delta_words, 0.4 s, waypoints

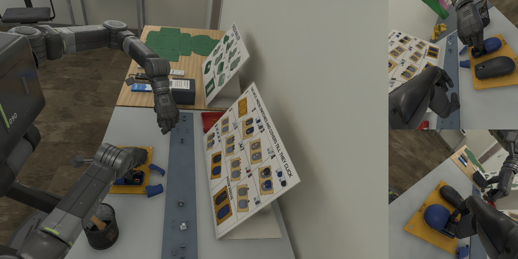R -158 657 532, 10 99 7, 0 -7 100, 1, tips 16 35 124, 16 57 125, 7 45 63, -10 43 56, -22 41 51. L -71 615 703, -1 100 0, -39 0 92, 6, tips 17 -32 106, 18 -62 108, 7 -44 74, -10 -41 66, -22 -39 59. Base. Camera 1493, 5 65 76, 100 -7 0

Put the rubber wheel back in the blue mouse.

R right 0 open 4t500497500i500503501m500500500r500500500l500500500 L right 0 open 1t500500501i500500500m500500500r500500500l501500500 B500500500
